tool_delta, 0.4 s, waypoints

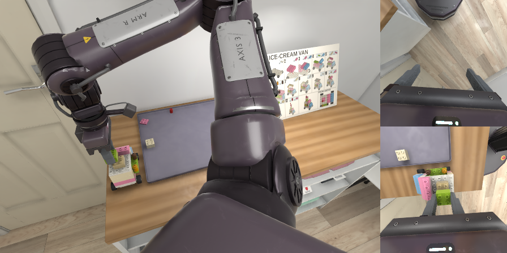R -224 397 305, 0 100 0, 30 0 -95, 30. L -440 406 40, 0 100 0, -45 0 -89, 110. Base. Head -63 43. Camera 546, 0 69 73, 100 0 0

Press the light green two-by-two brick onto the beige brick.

R510499503500500500470 L500500500500500500500 B500500500
